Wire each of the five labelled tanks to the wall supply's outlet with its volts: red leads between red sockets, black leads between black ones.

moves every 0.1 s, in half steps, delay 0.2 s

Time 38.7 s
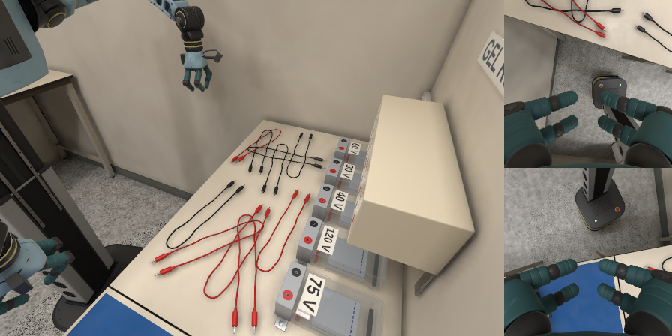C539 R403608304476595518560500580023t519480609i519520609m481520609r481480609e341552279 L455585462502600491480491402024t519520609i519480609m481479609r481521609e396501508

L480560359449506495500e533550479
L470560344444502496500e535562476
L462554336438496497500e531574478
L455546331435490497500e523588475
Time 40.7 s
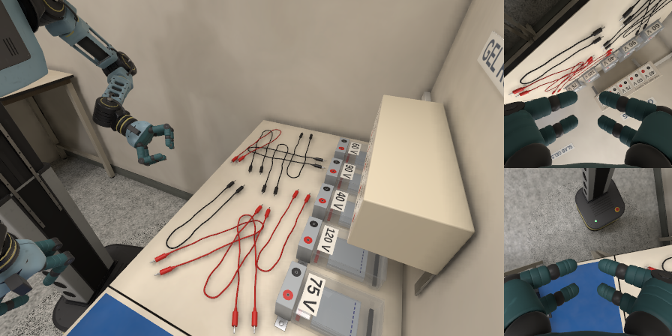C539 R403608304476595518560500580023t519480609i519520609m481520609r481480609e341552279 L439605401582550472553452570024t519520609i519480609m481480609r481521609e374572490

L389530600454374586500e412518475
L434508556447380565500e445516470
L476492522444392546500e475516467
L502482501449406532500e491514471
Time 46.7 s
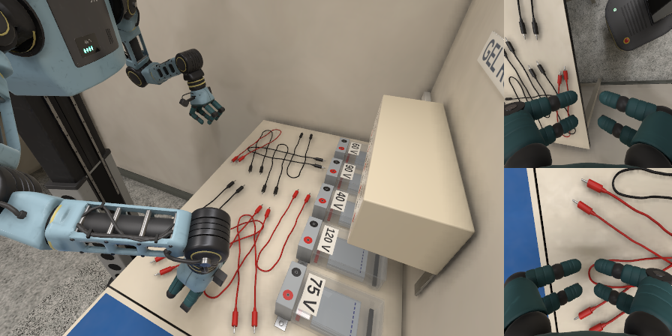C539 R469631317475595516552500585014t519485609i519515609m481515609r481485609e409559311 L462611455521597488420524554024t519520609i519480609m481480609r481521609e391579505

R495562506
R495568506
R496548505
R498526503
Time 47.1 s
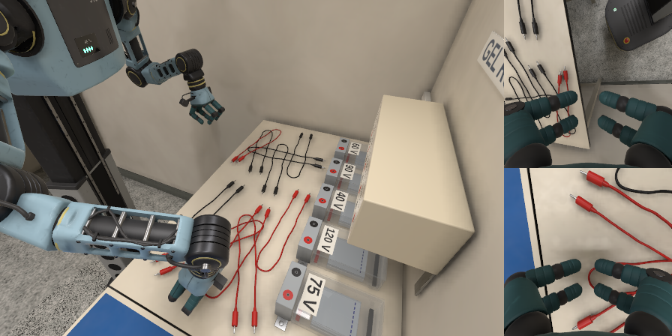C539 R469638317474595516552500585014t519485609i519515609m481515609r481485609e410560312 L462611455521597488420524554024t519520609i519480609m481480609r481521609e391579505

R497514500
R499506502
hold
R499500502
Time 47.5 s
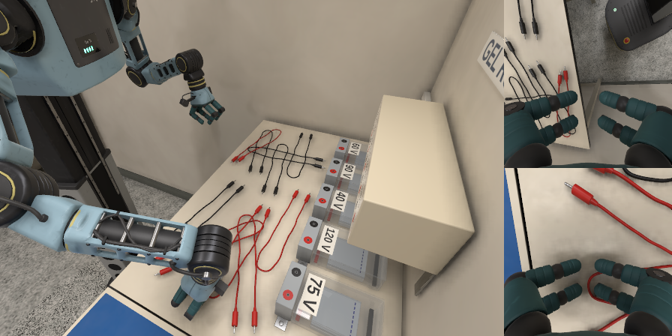C539 R469643317475595516552500585014t519485609i519515609m481515609r481485609e412562315 L462611455521597488420524554024t519520609i519480609m481480609r481521609e391579505

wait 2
R497500500
R499502502
R499506502
R499508502
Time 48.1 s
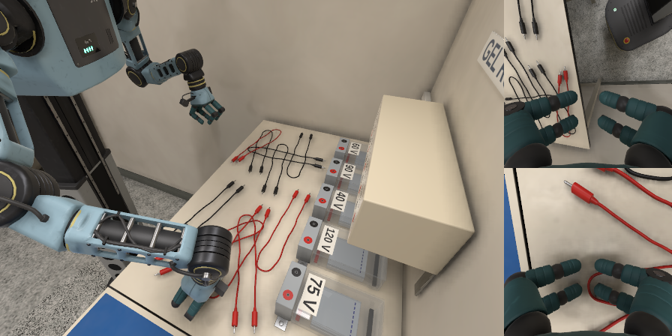C539 R469644317475596515552500585014t519485609i519515609m481515609r481485609e412563315 L462611455521597488420524554024t519520609i519480609m481480609r481521609e391579505

R499508502
R499498502
hold
R497498500
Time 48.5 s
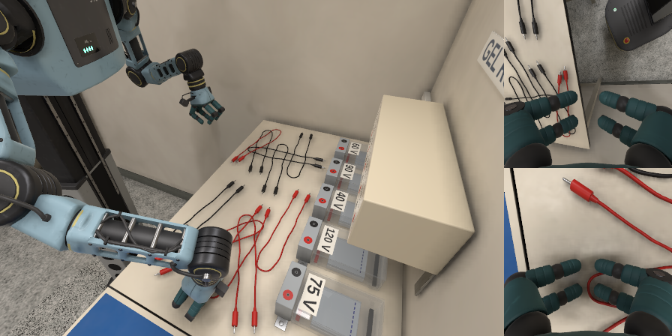C539 R469644317475596515552500585014t519485609i519515609m481515608r481485608e412563316 L461611455521597488420524554024t519520609i519480609m481480609r481521609e391579505

R497498500
hold
hold
R497502500t500504500i500495500m500495500r500505500
R497504500t500505500
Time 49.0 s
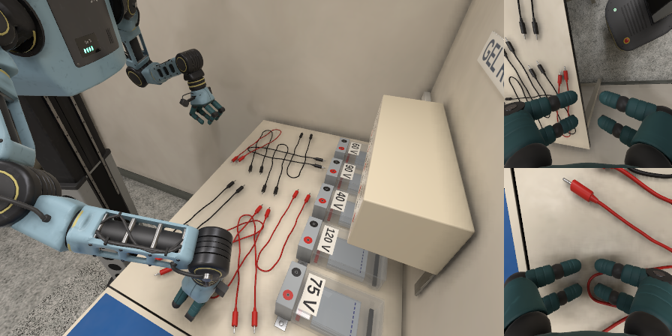C539 R469644317475596515552500585014t519485609i519515609m481515609r481485609e412563316 L462611455521597488420524554024t519520609i519480609m481480609r481521609e391579505

Ri500495500m500495500r500505500
Rt500505500i500495500m500496500r500504500
Rt500505500i500495500m500496501r500504501
Rt500505500i500495500m500496501r500504501
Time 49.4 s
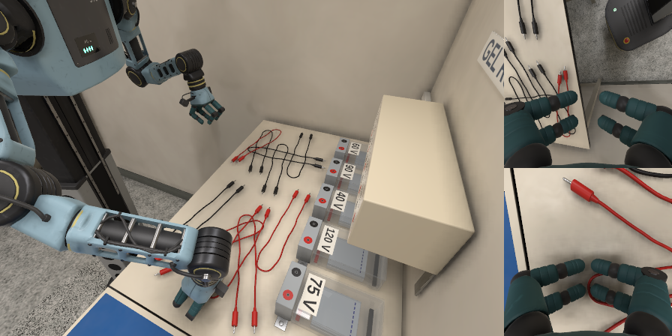C539 R469644317475596515552500585006t519489609i519511609m481511608r481489608e412563316 L462611455521597488420524554024t519520609i519480609m481480609r481521609e391579505

Rt500504500i500495500m500496501r500504501
Rt500502499i500497498m500498499r500502499
Rt500504496i500493494m500494496r500506496
Rt500511490i500484485m500485487r500515487
Rt500515485i500478476m500479478r500521478
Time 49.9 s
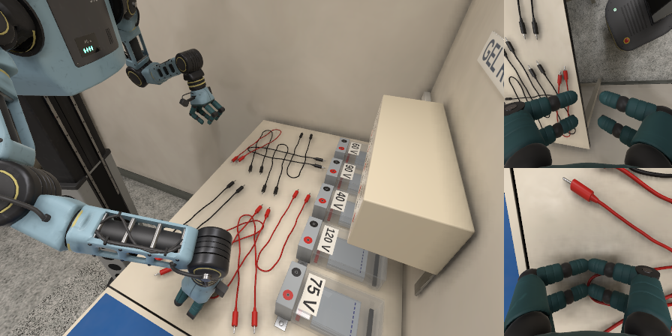C539 R469644317475596515552500585000t519494610i519507610m481507609r481493609e412563316 L462611455521597488420524554024t519520609i519480609m481480609r481521609e391579505

Rt500516484i500477474m500478475r500522475
Rt500515486m500479476
Ri500478475m500479476r500521476
R499490502500498500500
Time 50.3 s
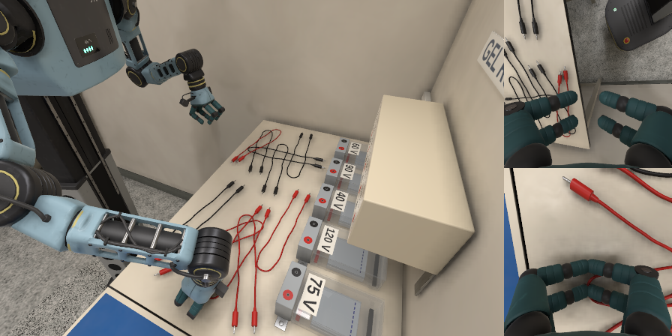C539 R469645317475596515552500585000t519496607i519505608m481505607r481495608e412563316 L462611455521597488420524554024t519520609i519480609m481480609r481521609e391579505

R499454502501498498500
R499410502502498497500
R501368506506496492500
R503344510508494489500
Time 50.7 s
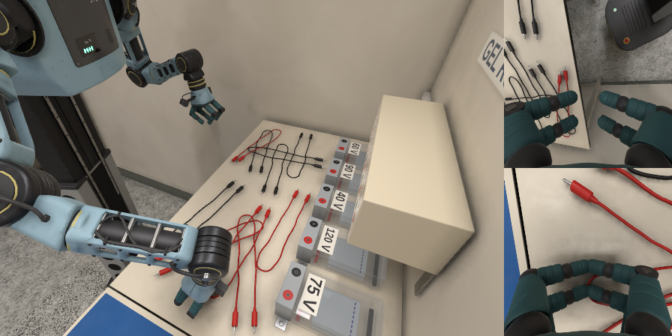C539 R469643317475596515552500586000t519496607i519505608m481505607r481495608e411562315 L462611455521597488420524554024t519520609i519480609m481480609r481521609e391579505

R507328515512492484500
R510324517516490482500
R513328519517490480500
R513342519518488479500
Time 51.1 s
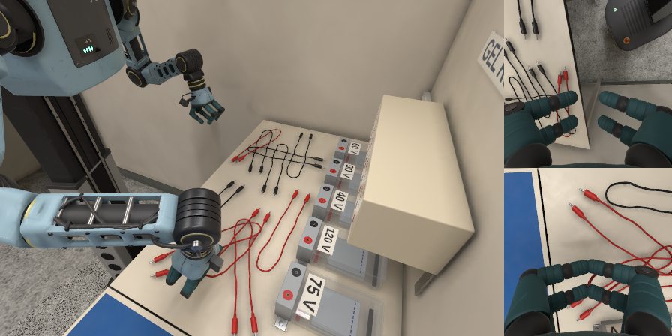C539 R470619319481597518549493587000t519496607i519505608m481505607r481495608e405555306 L462611455521597488420524554024t519520609i519480609m481480609r481521609e391579505

R510366517518488479500
R506392512518488479500
R500416507518488479500
R498434503517488477500
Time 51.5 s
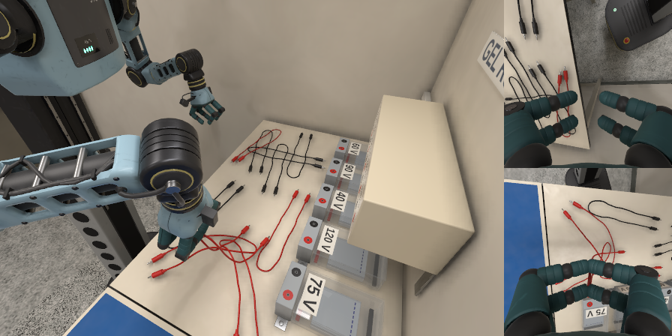C539 R473592322492596526542479589000t519496607i519505608m481505607r481495608e401547300 L462611455521597488420524554024t519520609i519480609m481480609r481521609e391579505

R497448500518490476500
R499458502518490476500
R497464500517490477500
R497470500517488477500
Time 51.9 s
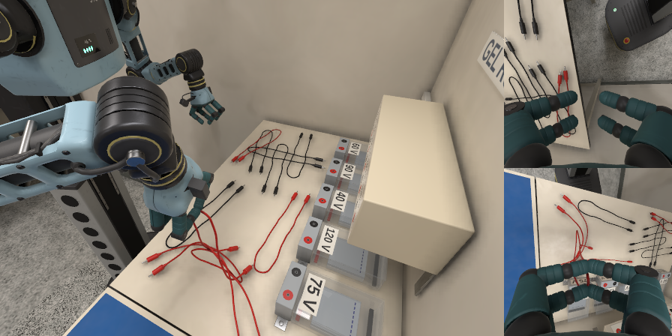C539 R473579322502593536532466588000t519496607i519505608m481505608r481495608e397542297 L462611455521597488420524554024t519520609i519480609m481480609r481521609e391579505

R498472499517488477500
R499472502517488477500
R499470502517490477500
R499464502515490476500
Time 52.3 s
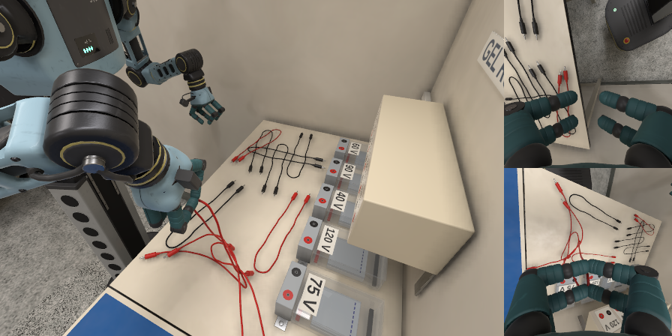C539 R473573322512588545520453586000t519496607i519505608m481505608r481495608e392543297 L462611455521597488420524554024t519520609i519480609m481480609r481521609e391579505

R499452502517490477500
R499438502513490479500
R498422503512490484500
R498416503508492486500
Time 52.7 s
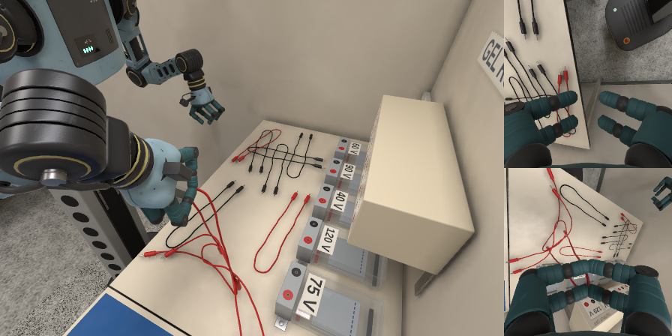C539 R474567322521581555508443582000t519496607i519505608m481505608r481495608e390546298 L462611455521597488420524554024t519520609i519480609m481480609r481521609e391579505

R495418504504492491500
R492438507501494496500
R490470507497496500500
R490506507495498504500
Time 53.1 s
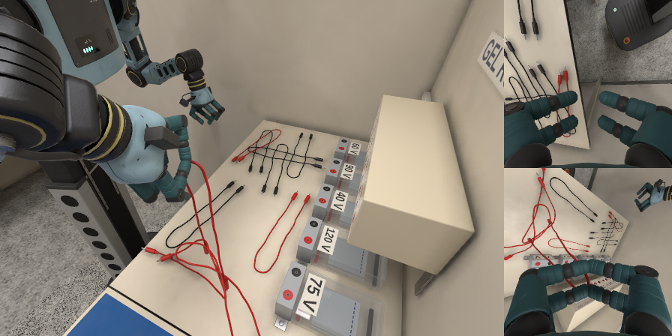C539 R474554323525576560499438579000t519496607i519505608m481505608r481495608e391544298 L462611455521597488420524554024t519520609i519480609m481480609r481521609e391579505

R490534507492498504500
R488548509492498504500
R488552509492498504500
R488552509491498506500
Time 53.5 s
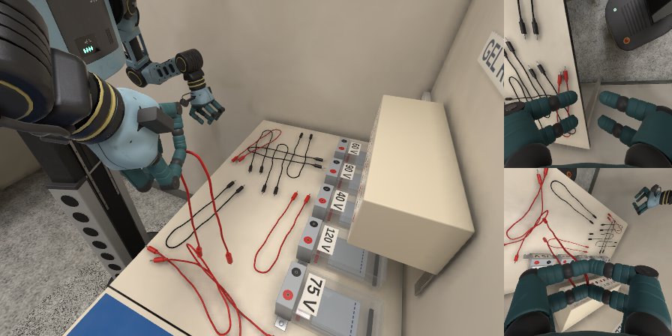C539 R473552323523577559498440580000t519496607i519505608m481505608r481495608e392543297 L462611455521597488420524554024t519520609i519480609m481480609r481521609e391579505

R488550509490496507500e490500500
R489550512486496509500
R489548522483496510500
R492548534482496511500
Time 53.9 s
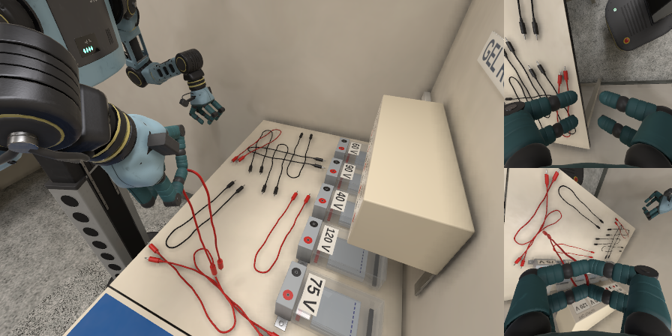C539 R471561324520581556498444583000t519496607i519505608m481505608r481495608e390546298 L462611455521597488420524554024t519520609i519480609m481480609r481521609e391579505

R492544544481494513500
R494540548479494512500
R494540545479494512500
R495542544479494512500
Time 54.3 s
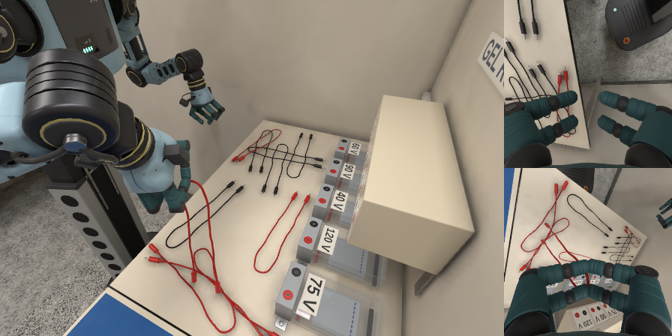C539 R470571329512588547499453588000t519496607i519505608m481505608r481495608e390544298 L462611455521597488420524554024t519520609i519480609m481480609r481521609e391579505

R494546545479494512500
R494556552479494512500
R493574564479494512500
R493596577481494513500
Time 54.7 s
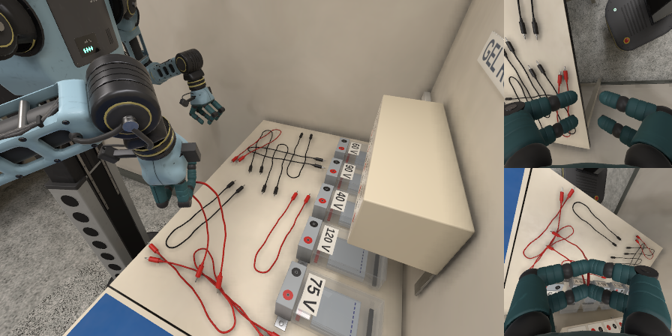C539 R469578336504594535499465594000t519496607i519505608m481505607r481495608e394542297 L462611455521597488420524554024t519520609i519480609m481480609r481521609e391579505

R492620588481494513500
R492638598479494512500
R493648601479494512500
R491650600479494512500
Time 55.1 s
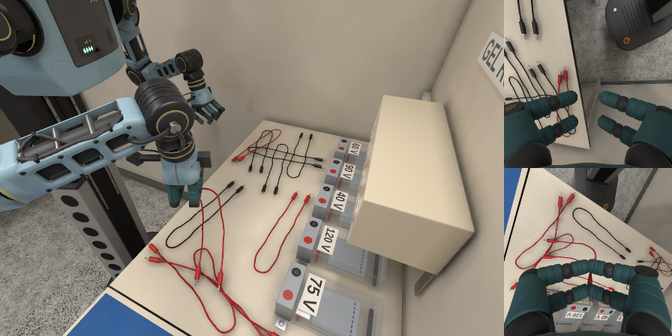C539 R468594347495597524498476597000t519496607i519505608m481505607r481495608e402551303 L462611455521597488420524554024t519520609i519480609m481480609r481521609e391579505

R490648595479494512500
R492640586479494512500
R492620571480494510500
R493594554482496507500
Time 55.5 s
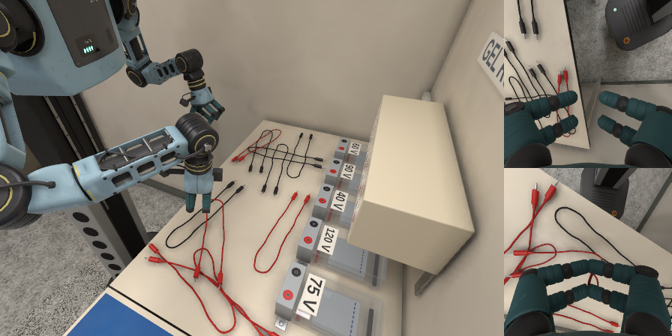C539 R466620364486598511496488599000t519496607i519505608m481505607r481495608e410564316 L462611455521597488420524554024t519520609i519480609m481480609r481521609e391579505

R495560534486498505500
R497532518
hold
hold
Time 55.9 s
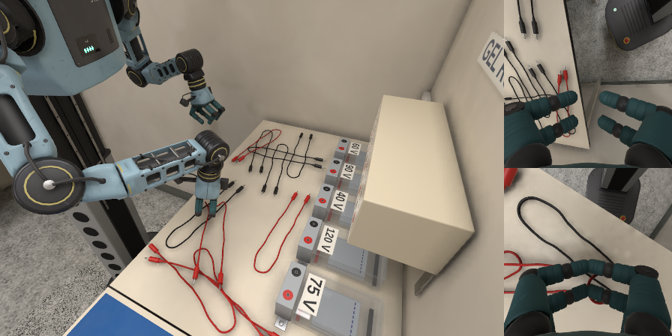C539 R465638374481598500493499600000t519496607i519505608m481505607r481495608e416571329 L462611456521597488420524554024t519520609i519480609m481480609r481521609e391579505

hold
hold
hold
Rt500511490i500482480m500483481r500518481
